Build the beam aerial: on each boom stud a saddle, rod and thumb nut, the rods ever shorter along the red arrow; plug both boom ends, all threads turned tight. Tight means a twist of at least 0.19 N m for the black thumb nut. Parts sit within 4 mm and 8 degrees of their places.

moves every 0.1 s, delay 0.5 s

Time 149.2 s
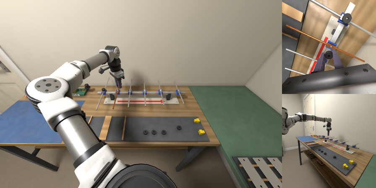C542 R462615393500600500435500576024e437554305 E500542

hold
hold
R497502497
R494503495
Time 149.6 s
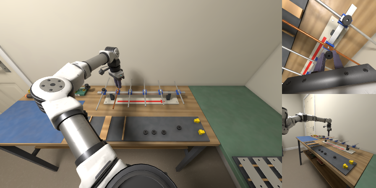C542 R461616394500600500430500571024e438555307 E500542

R493504494
R495505496
R497506498
R499507499
R500507500
R500506500
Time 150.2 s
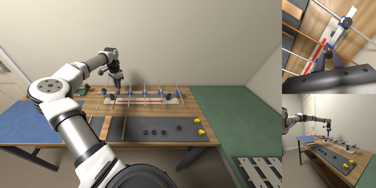C542 R460617393500600500430500571024e437555306 E500542

R500505500
R500504500
hold
hold
